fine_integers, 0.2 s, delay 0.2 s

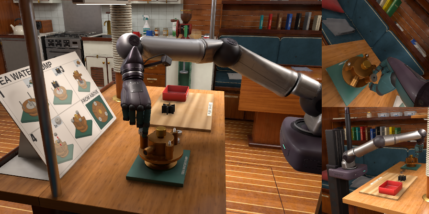R 569 338 111, 0 -1 -100, -48 88 -1, 17, tips 15 25 125, 16 69 126, 7 45 64, -10 41 57, -22 41 52. Base. Camera 342 964 432, 25 -90 -36, -96 -27 1
56873,33809,11106,-7745,30438,-150,1693,1503,2483,12455,1561,6899,12570,673,4455,6366,-1018,4127,5692,-2196,4099,5179,0,0,0

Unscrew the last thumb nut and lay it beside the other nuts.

56794,33700,11562,7255,30549,-54,1819,1476,2300,12457,1548,6960,12571,573,4393,7260,-1018,4027,6392,-2191,3990,5781,5,5,1
